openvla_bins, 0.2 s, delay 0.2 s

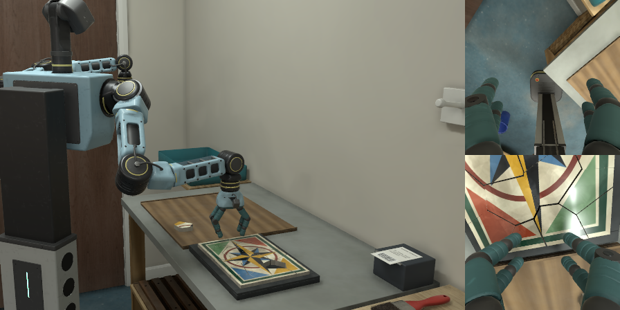R -8 238 1598, -1 98 21, -97 4 -24, 54, tips 19 -35 131, 19 35 131, -19 35 131, -19 -36 131. L -438 -155 2090, -2 98 22, 94 9 -32, 112, tips 19 66 131, 19 -66 131, -19 -66 131, -19 66 131. Base. Camera 636, 2 -98 -22

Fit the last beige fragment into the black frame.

95 121 156 129 81 117 122 128 128 128 128 128 128 128 128 128 128 128 128 128 128 128 128 128 128 255 128 128 128 128 128 128 128 128 128 128 128 128 128 128 128
